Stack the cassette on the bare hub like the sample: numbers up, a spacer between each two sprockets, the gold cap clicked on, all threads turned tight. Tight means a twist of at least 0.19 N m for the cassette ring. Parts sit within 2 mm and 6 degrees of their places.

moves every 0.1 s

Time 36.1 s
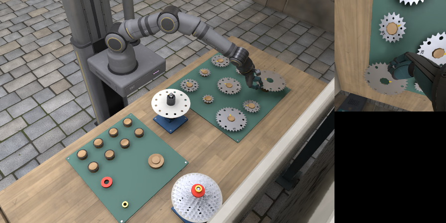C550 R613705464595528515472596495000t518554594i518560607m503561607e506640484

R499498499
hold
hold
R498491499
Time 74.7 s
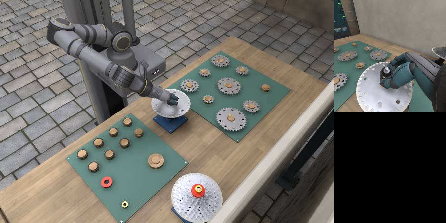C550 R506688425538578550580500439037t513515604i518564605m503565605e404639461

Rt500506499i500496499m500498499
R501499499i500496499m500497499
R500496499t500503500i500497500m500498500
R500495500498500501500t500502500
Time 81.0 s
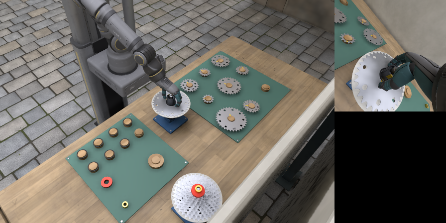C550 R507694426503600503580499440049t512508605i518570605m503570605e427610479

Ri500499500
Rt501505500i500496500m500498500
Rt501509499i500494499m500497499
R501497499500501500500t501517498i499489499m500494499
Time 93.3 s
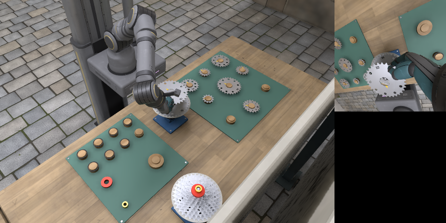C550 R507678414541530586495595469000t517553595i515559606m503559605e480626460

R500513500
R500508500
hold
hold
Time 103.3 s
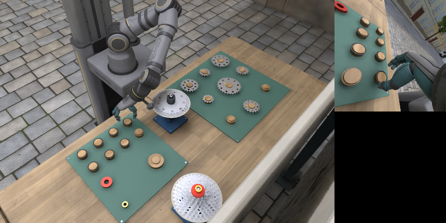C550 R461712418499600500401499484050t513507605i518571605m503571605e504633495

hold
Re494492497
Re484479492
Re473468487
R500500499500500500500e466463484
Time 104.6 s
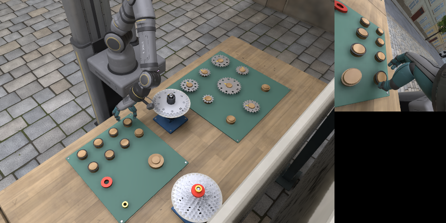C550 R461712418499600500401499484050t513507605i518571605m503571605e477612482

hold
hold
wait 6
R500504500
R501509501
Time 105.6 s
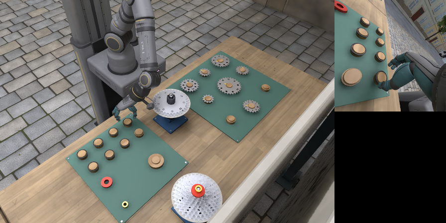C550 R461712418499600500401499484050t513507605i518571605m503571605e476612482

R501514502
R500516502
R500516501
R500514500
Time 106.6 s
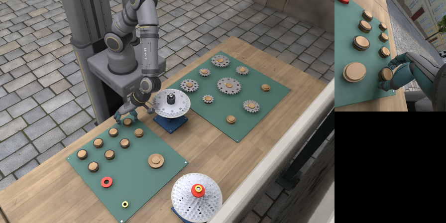C550 R461719419499600500401499484050t513507605i518571605m503571605e481615479

Rt500505500i500495500m500495500
hold
Rt500505500i500495500m500495500
Rt500501500i500499500m500499500
Rt500505500i500497500m500498500
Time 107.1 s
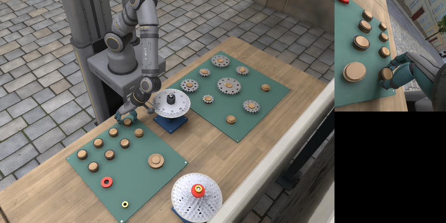C550 R461719419499600500401499484041t513512605i518566605m503566605e481615479

Rt500501500i500498500
Rt500502500
hold
R500498499
R500494499
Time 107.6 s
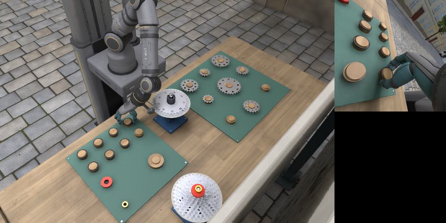C550 R461719419499600500401499484038t513513605i518564605m503565605e481615479

R500490499
R500488500t500502499
R500485500
R501481500t499502499
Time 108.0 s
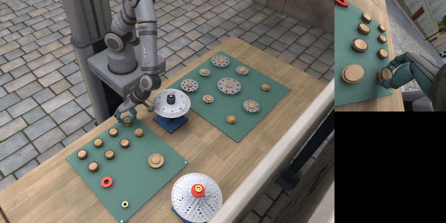C550 R461715419499600500401499484038t513514604i518564605m503565605e479613481

R505473500
R510463501
R519455502t500501500
R528449504m500499500
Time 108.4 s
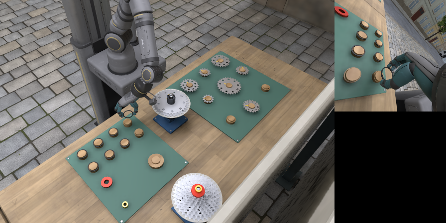C550 R464705419499600500401499484037t512514604i518564605m503565605e472609485

R537448505
R544450507t500501501
R549454508
R553458508
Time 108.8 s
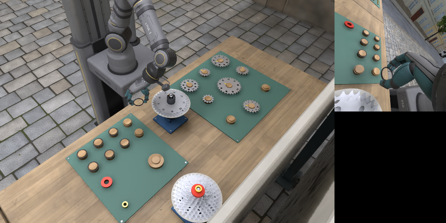C550 R477688421499600499401499484038t512514605i518564605m503565605e467607489

R556463508t501502500
R559469509
R557478509
R551489508
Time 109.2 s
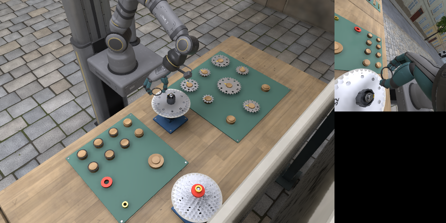C550 R495677424499600500401499484037t513514605i518564605m503565605e474609489

R540501505
R527511503
R516517501m500499499
R507519501
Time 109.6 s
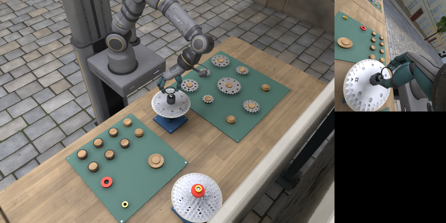C550 R506679425498600500401498484037t513514605i518564605m503564605e481613489

R502518500t500502499
R500516500
R499512499m500499500
R500507499
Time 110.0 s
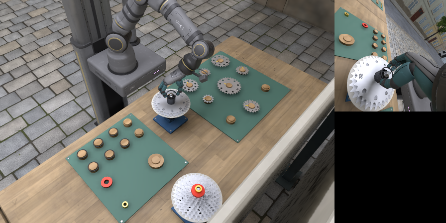C550 R507684426499600500401499484037t513514604i518564605m503564605e483614488

R500503499
hold
hold
hold
Rt499502500
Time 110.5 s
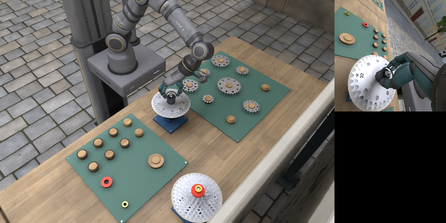C550 R507685426499600500401499484037t513514604i518564605m503564605e484614488

hold
Rm500499501
hold
hold
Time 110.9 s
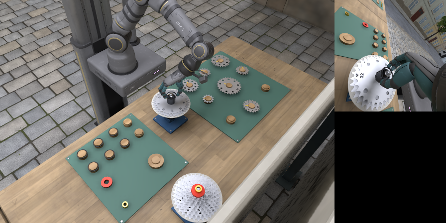C550 R507685425499600500401499484037t512515604i518564605m503565606e484614488

Ri500499500m500498500
hold
R498500499500500497500m500498499
R497501498500500492500t501501501
R497502498501500490500
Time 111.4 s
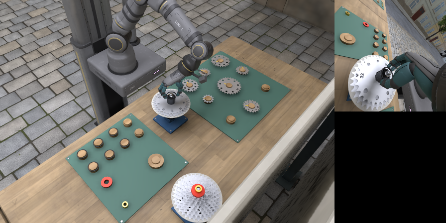C550 R507685425502600500401502484037t512514604i518564605m503564606e482614488

R498503499501500492500
Rt500502500
R501502500500500498500
R501502499500500500500m501500500
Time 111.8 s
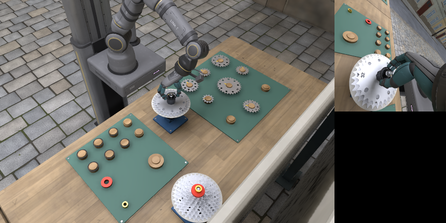C550 R507686425508600501402508484037t513514605i518564605m503564605e480612488

R501502499499500503500t500503499
R501503499499500507500
R502504500498500511500i500500499
R501508500498500510500m500499499
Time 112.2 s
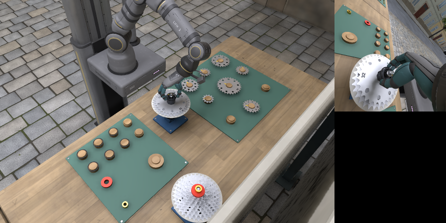C550 R507687425504600500401504484037t513515605i518564605m504564605e483614488

R501512500
R500513499i500499500
R500513499i500499501m499499500
R499510499
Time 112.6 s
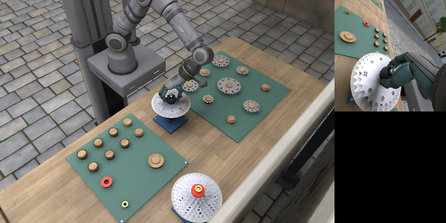C550 R507691425497600498401497484037t513515604i518565605m504565605e486616488

hold
Rt499501500
hold
hold
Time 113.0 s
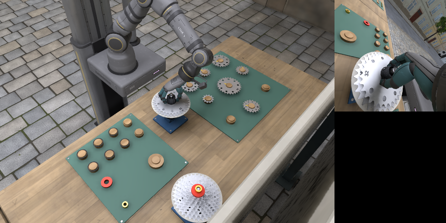C550 R507692425497600498401497484037t513515604i518565606m503565605e486616488

hold
Rt499497500i500504500m500503500
Rt500495500i500506500m501505500
Rt500494500m501506500
Rt500493500i500502500m500503500
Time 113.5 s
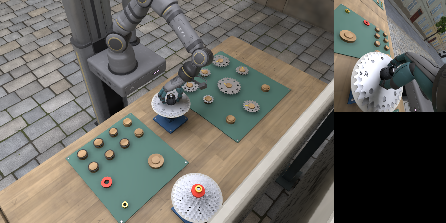C550 R507692425497600498401497484044t513512604i518569606m504569605e486616488

hold
Rt500495499
hold
Rt500498500
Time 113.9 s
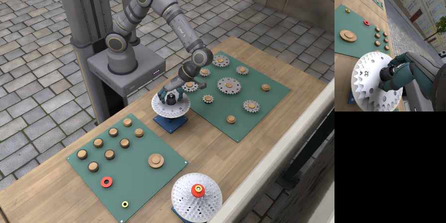C550 R507693425497600498401497484050t513507604i518570606m503570605e486616488

hold
hold
R500493500t500502500
R501484500501499498500t500508500i500496499m500498500
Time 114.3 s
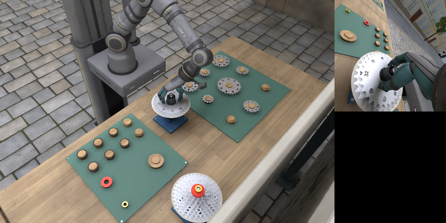C550 R507692425497600498401497484050t513507604i518570606m503570605e486616488

R503470501502496495500t501514499i500492499m500496499
R506459503502494491500t500501500i500501500m500499500
R514452507503492487500i500503500m500501500
R523452512504490484500
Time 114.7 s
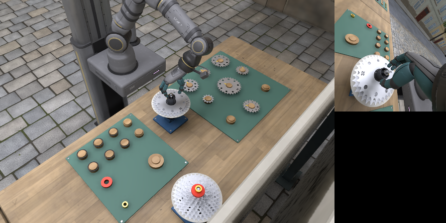C550 R509681426506600500402505479042t513513604i518568605m503568605e480612489

R535461519505488483500
R545473524506488482500
R552489528507487481500
R556502529508487481500
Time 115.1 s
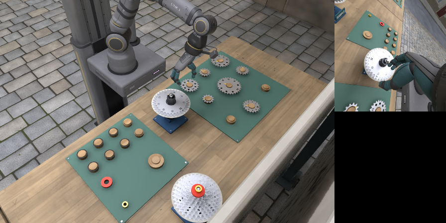C550 R523670434525597508409526467046t512510604i518569605m503569605e475609491

R557513529509487481500
R558522529510487481500
R556528528511487481500
R554534527511487481500
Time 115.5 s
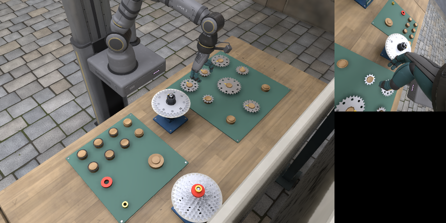C550 R543676444542588523423548458046t512510604i518569605m503569605e478611491

R552538526512487481500
R551542525512487482500
R548545523513487483500
R545548521513488483500
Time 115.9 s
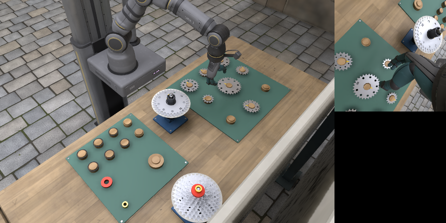C550 R558687452552576539439565455046t512510604i518569605m503569605e485615489

R538547518512489486500
R531544514510492489500
R520537509506495493500
R512528504504497495500
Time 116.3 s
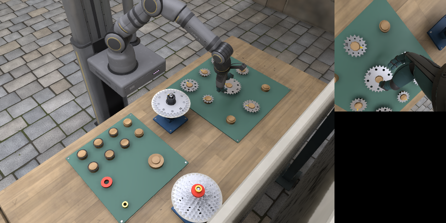C550 R572702459557561555455579458046t512510604i518569605m503569605e493622484

R504517502
R501508500
hold
hold
